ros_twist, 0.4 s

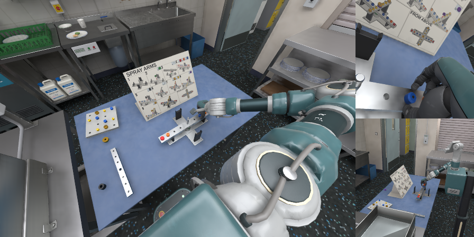R 394 -407 77, 3 -3 -100, 92 -38 4, 17, tips 15 25 124, 15 68 126, 7 44 68, -10 41 61, -22 40 55. Base. Head -35 54. Camera 111 -47 650, 48 -33 -81, -57 -82 0

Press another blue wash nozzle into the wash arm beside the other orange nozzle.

twist: {linear: {x: 0.000, y: -0.001, z: 0.012}, angular: {x: 0.00, y: 0.00, z: 0.00}}
gripper: {position: 0.016}
thumb: {thumb_x: 0.000, thumb_y: 0.000, thumb_z: 0.000}
index: {index_x: 0.000, index_y: 0.000, index_z: 0.000}
middle: {middle_x: 0.000, middle_y: -0.001, middle_z: 0.007}
ring: {ring_x: 0.000, ring_y: 0.000, ring_z: 0.000}
little: {little_x: 0.000, little_y: 0.000, little_z: 0.000}
cmd_vel: {linear: {x: 0.000, y: 0.000}, angular: {z: 0.000}}
head: {pan: 0.00, tilt: 0.00}
